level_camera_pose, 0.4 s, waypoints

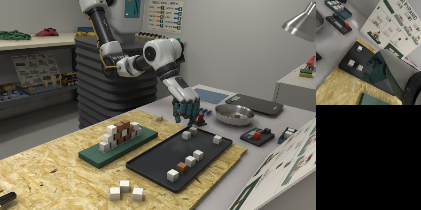R 100 323 742, 0 100 0, 79 0 -61, 14, tips 15 26 124, 15 67 126, 6 44 73, -10 41 66, -21 39 59. Base. Camera 399, 2 35 94, 100 -6 0
R525581436500600500579500439014t500500500i500500500m500500500r500500500l500500500 B500500500

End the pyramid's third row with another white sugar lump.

R528585437500600500579500438014m500500501r500499500l500501499
